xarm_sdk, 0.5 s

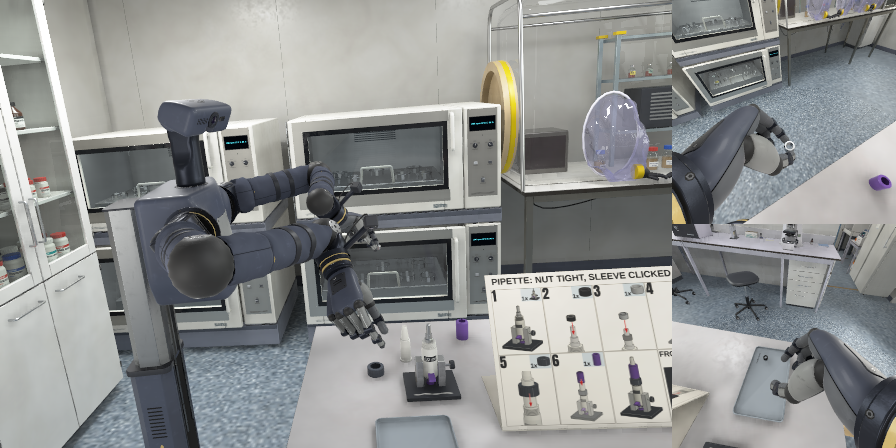R 450 -417 1129, 51 -13 -85, -25 -97 0, 20, tips 15 22 124, 15 72 125, 6 43 74, -10 40 66, -22 39 60. L 511 122 1129, 52 -17 -84, -32 -95 0, 6, tips 15 -31 124, 16 -60 125, 6 -44 67, -10 -41 61, -22 -40 55. Base. Camera 358 -1232 1554, 3 97 -25, 100 -6 -8
right.set_servo_cartesian([449.7, -417.0, 1128.6, 180.0, -32.1, -14.6])
right.set_gripper_position(178)
right.move_thumb(15.3, 22.5, 124.4)
right.move_index(15.3, 71.8, 125.3)
right.move_middle(6.0, 43.3, 74.0)
right.move_ring(-9.9, 40.5, 65.6)
right.move_little(-21.6, 38.9, 59.7)
left.set_servo_cartesian([510.5, 122.4, 1129.0, -179.8, -33.3, -18.5])
left.set_gripper_position(53)
left.move_thumb(15.1, -31.3, 124.1)
left.move_index(15.5, -60.4, 125.1)
left.move_middle(6.1, -44.2, 67.5)
left.move_ring(-10.0, -41.0, 60.6)
left.move_little(-21.8, -39.8, 54.8)
base.move(0.0, 0.0, 0.0)

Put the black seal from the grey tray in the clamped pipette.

right.set_servo_cartesian([454.8, -452.8, 1092.7, 179.9, -31.9, -4.8])
right.set_gripper_position(176)
right.move_thumb(15.2, 22.7, 124.4)
right.move_index(15.2, 71.6, 124.9)
right.move_middle(5.8, 43.2, 74.0)
right.move_ring(-9.9, 40.5, 65.0)
right.move_little(-21.3, 38.8, 59.7)
left.set_servo_cartesian([510.5, 122.0, 1129.2, -179.8, -33.3, -18.5])
left.set_gripper_position(0)
left.move_thumb(15.9, -35.3, 123.3)
left.move_index(15.8, -56.5, 124.0)
left.move_middle(5.9, -44.3, 66.9)
left.move_ring(-10.1, -41.0, 60.7)
left.move_little(-21.5, -39.8, 54.8)
